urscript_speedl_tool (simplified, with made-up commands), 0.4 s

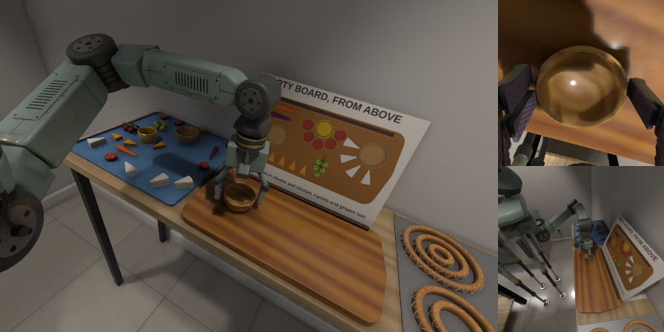R 38 376 398, 0 100 0, 99 0 -12, 89. Base. Camera 435, 10 58 81, 99 -16 0

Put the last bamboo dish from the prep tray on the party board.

speedl(in_tool([0.019, -0.014, -0.062, 0.00, 0.00, -0.01]), a=5)
rq_move(66)
set_base([0.000, 0.000, 0.000])
